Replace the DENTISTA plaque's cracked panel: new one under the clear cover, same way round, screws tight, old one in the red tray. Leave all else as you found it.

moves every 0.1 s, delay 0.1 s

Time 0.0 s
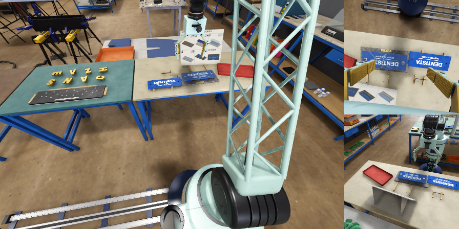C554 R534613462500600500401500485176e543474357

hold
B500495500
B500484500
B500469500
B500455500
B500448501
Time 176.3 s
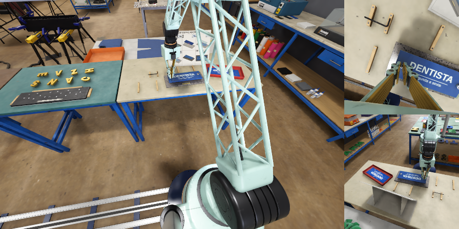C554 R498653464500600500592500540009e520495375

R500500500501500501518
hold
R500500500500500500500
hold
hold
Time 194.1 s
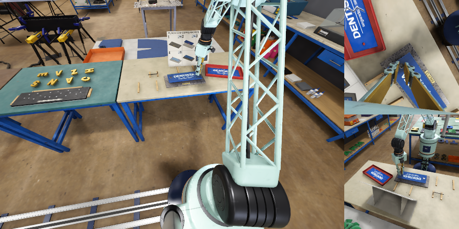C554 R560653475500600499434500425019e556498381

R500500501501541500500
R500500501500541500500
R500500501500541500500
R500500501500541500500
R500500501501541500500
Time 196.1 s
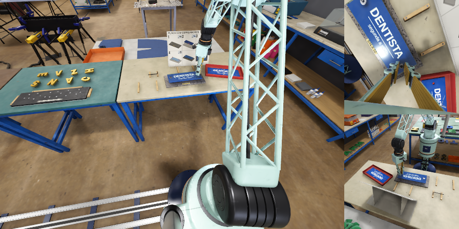C554 R560653475500600500558500581019e556498381

R500500500500541500500
R500500500500540500500
R500500500500541500500
R500500500500538500500
R500500500500524500500
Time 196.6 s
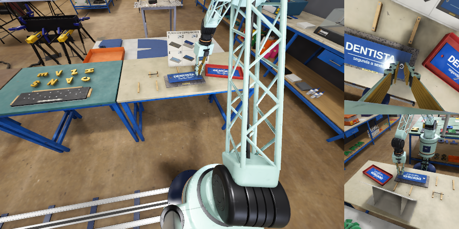C554 R559653476500600500598500521019e556498381

R500500500500509500500
hold
hold
R500500500500498500510
R500500500500493500507
R500500500500480500500
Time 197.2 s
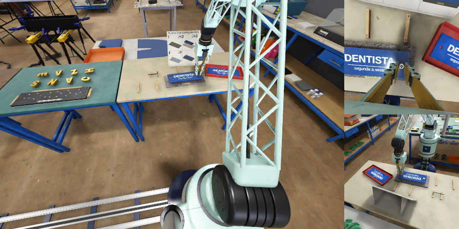C554 R560653476500600500599500515021e556498381

R500500500500467500500
R500500500500460500500
R500500500500459500500
R500500500500459500500
R500500500500459500500
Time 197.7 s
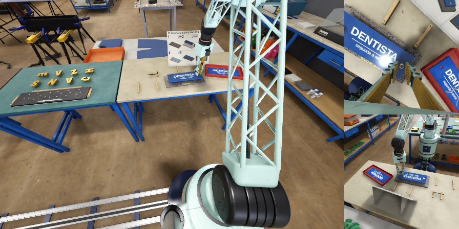C554 R560653475500600500571500570027e556498381

R500499500500459500500
R500499500500459500500
R500500500500459500500
R500500500500460500500
R500500500500460500500
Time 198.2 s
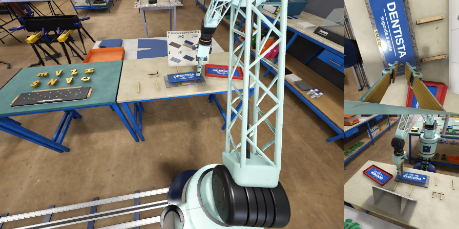C554 R560653475500600500503500600027e556498381

R500499500500460500500
R500500500500459500500
R500500500500459500500
R500500500500459500500
R500500500500460500500
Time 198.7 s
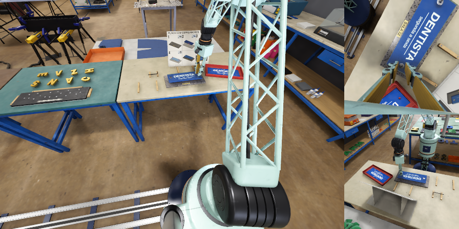C554 R560653476500600500434500575027e556498381

R500500500500460500500
R500499500500460500500
R500499500500459500500
R500500500500459500500
R500500500500459500500
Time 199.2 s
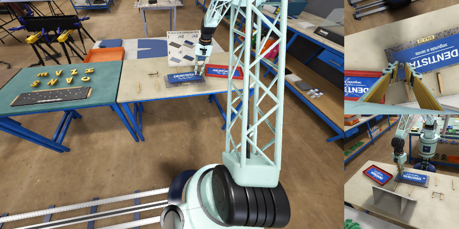C554 R559653476500600500400500509027e556498381

R500500500500459500500
R500499500500460500500
R500500500500460500500
R500500500500459500500
R500500500501459500500
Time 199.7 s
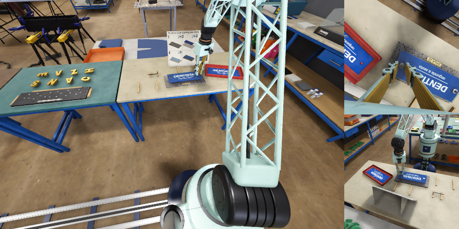C554 R560653476500600500421500438027e556498381

R500500500501460500500
R500499500500460500500
R500500501500459500500
R500500500500459500500
R501500499500460500500
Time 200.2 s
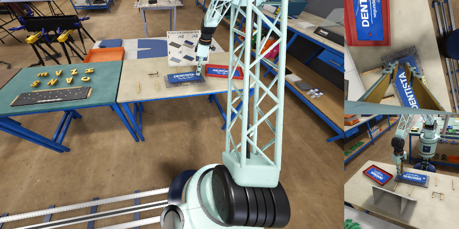C554 R559653476500600500485500401027e556498381

R500499500500460500500
R500500500500459500500
R500500500500459500500
R500500500500460500500
R500499500500459500500
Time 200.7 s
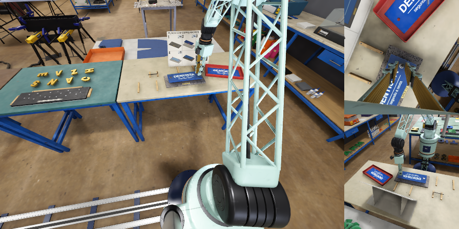C554 R560652476500600500557500418027e556498381

R500499500500459500500
R500500500501459500500
R500500500501463500500
R500500500500476500500
hold
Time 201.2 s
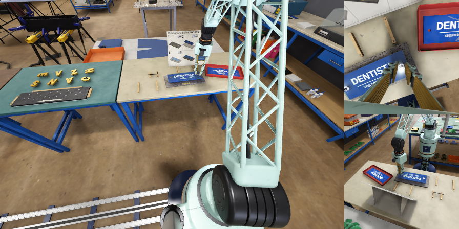C554 R560652476500600500597500475027e556497380

hold
hold
R500500500500502500473
R500500499500505500500
R500500499500519500500
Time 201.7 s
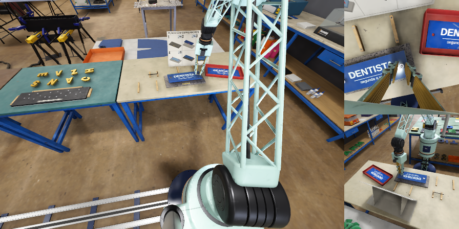C554 R560652476500600500597500476027e556498380

R500500500500533500500
R500500501500540500500
R500500500500541500500
R500500500500540500500
R500500500500541500500
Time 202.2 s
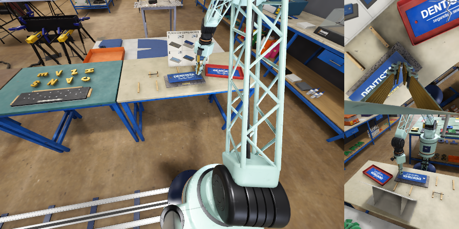C554 R560652475500600500565500424008e556497380

R500500500500541500500
R500500500500541500500
R500500500500540500500
R500500500500541500500
R500501500500541500500
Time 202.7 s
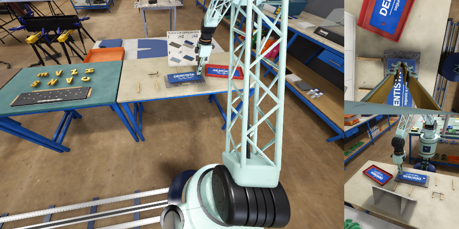C554 R559652475500600500495500400008e556497380

R500501500500541501500
R500501500500541501500
R500501500500540500500
R500501500499540500500
R500501500499541500500
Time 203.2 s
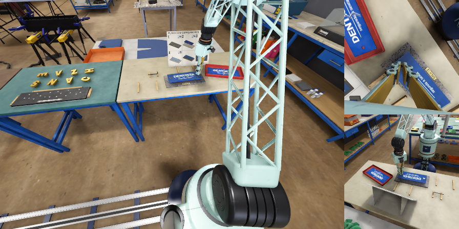C554 R560652475500600500428501431008e556497380

R500501500500541501500
R500501500501541500500
R500501500500541500500
R500501500499541500500
R500501500499541500500
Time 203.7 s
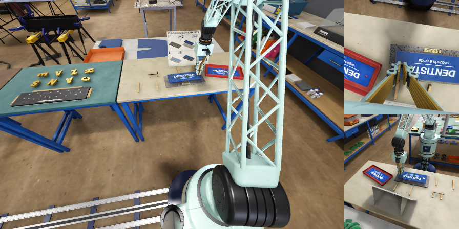C554 R560652475500600500400500500008e556498381

R500501500501540500500
R500501500501540500500
R500501500500541501500
R500501500499541501500
R500501500499541501500
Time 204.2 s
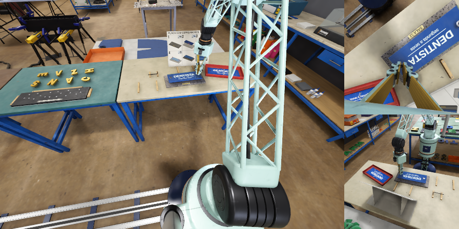C554 R560652475500600500427500568008e556497380

R500501500500541500500
R500501500500541500500
R500501500500541500500
R500501500500541500500
R500501500500541500500
